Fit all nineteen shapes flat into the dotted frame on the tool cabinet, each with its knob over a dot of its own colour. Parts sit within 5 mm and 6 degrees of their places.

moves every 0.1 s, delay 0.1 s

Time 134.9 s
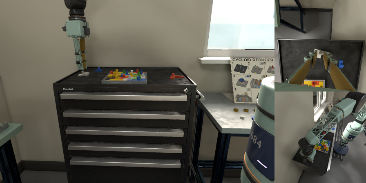C518 R421545507500600500517500599030e503409440

R500513500
R500516500
R500513500
R500507500
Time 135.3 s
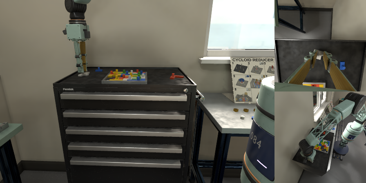C518 R421550507500600500517500599030e502411441

hold
hold
R500499500500499500470
hold
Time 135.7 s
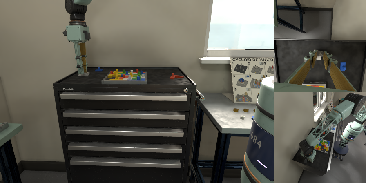C518 R421551507500600500517500599030e502412441

R500500500
hold
hold
hold
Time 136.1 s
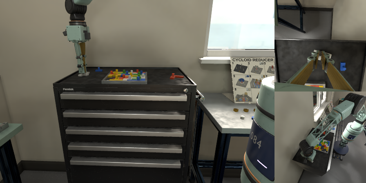C518 R421551507500600500516500599011e502412441

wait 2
R500490500
R501479499
R506472495
R512476489499498500500
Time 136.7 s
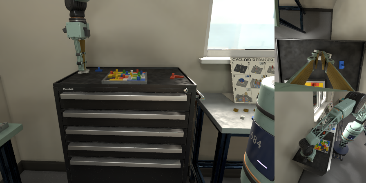C518 R421546507500600501516499599011e503409440

R522484480499496500500
R532491471499495499500
R540496465500494499500
R544498461499493498500
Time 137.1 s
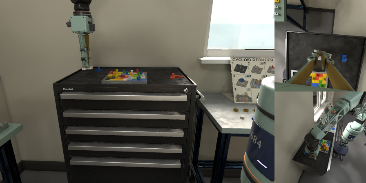C518 R431540498499600501510499599011e509396435

R545498460498492498500
R545499460498492498500
R543501461498493498500
R540501464498494497500
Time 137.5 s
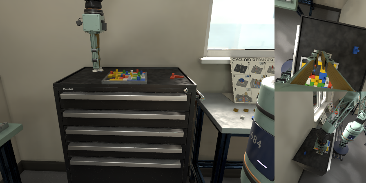C518 R450540481498600502499498600011e520379426

R533503470498495497500
R526504478498495497500
R516504486
R508503493
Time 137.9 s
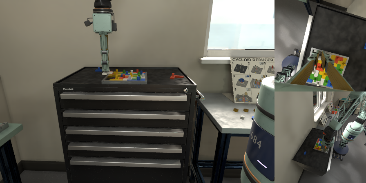C518 R463541470499600501491499600011e526370419

R503502498
R501501500
hold
hold
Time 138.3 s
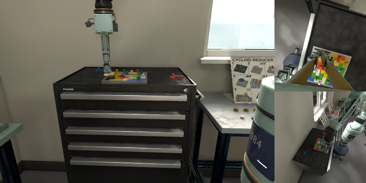C518 R464541468501600500491500600011e526370419

R500507500
R500513500
R500516500
R500513500
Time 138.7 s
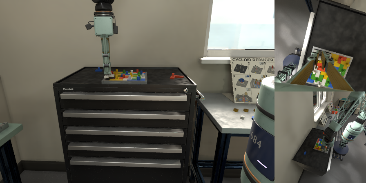C518 R464545468501600500491500600011e525371420

R500509500
R499507500
R499504499
R498503499
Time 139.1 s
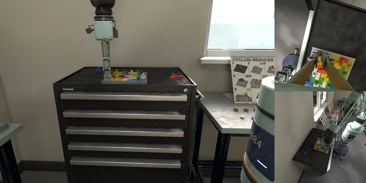C518 R464549468501600500491500600011e523373422

R499501500
hold
hold
R500500500500500500510
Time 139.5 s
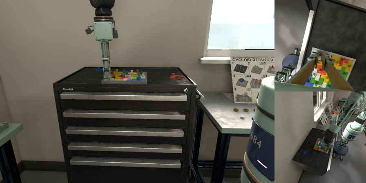C518 R464549468501600500491500600011e522374422

R500500500500500500509
hold
hold
hold
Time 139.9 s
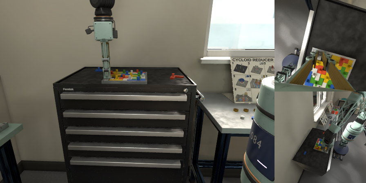C518 R464549468501600500491500600021e522374422

hold
R500491500
R499483501500501500509
R497482507500502500500
R494490515500505500500
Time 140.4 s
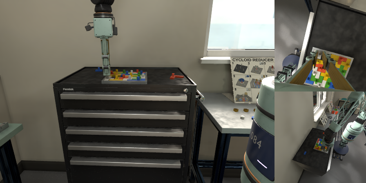C518 R463544469500600500492500600025e524372421

R489495530500509500500
R485495541500513500500
R481498551500515500500
R479501556500517500500
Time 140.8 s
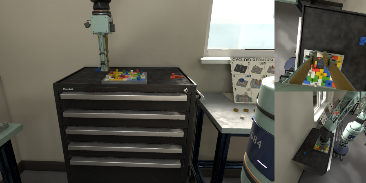C518 R459542482501600500506500600030e524375425

R479501558501518501500
R479501558501518501500
R478501558502518501500
R478502558502518501500
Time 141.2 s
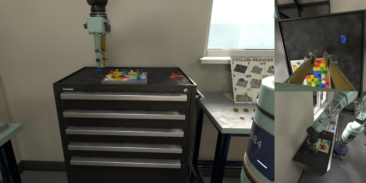C518 R450541506502600498531502595030e520388439

R479503557503517502500
R481504553503516502500
R484507543503513502500
R487509533502510501500
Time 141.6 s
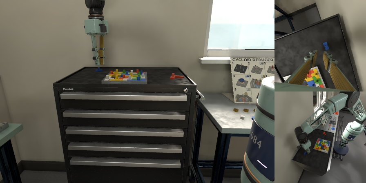C518 R442542528501600498553501585030e516406451

R491508521502506501500
R494506512502503501500
hold
R499500501502501501500
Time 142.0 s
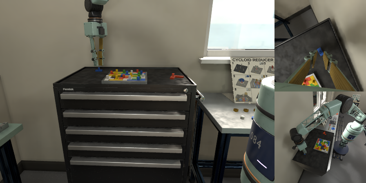C518 R439545536501600498560501580030e513417457

hold
R500500500501500501500
hold
hold
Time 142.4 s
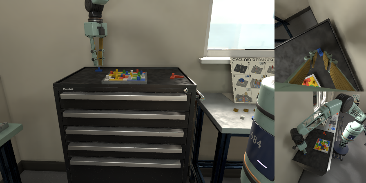C518 R439545536500600500560500580030e513416457

R499507500
R500513500
R500516500
R500512500
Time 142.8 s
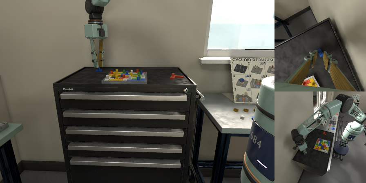C518 R439549536500600500560500580030e513417457

R500507500
hold
hold
R500500500500500500470
hold
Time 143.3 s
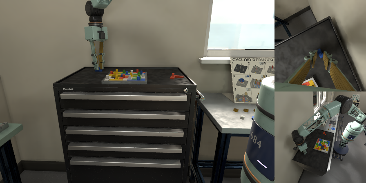C518 R439551536500600500560500580030e513418458

hold
hold
hold
hold
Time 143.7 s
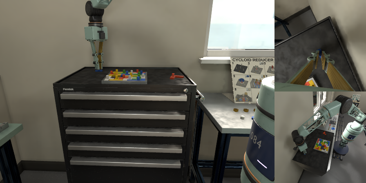C518 R439551536500600500560500580012e512418458

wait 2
R500490500
R501479499
R505472494
R509475487
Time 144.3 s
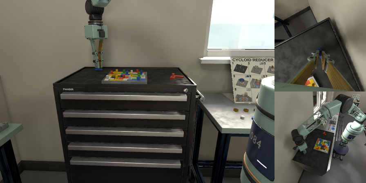C518 R439547536500600500560500580011e513416457

R517484475
R524491465500501499500
R530496458
R533497454499501499500
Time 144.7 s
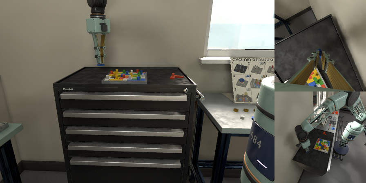C518 R445540527499600501561500580011e518401450

R534498451
R534499451497501498500
R534499451497502498500
R534500453
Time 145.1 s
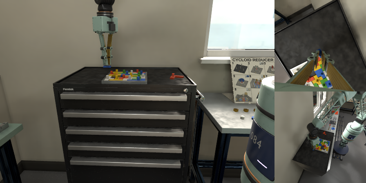C518 R459540507498600502562499579011e526383439

R533500454
R530501457498501498500
R525503464
R519504472
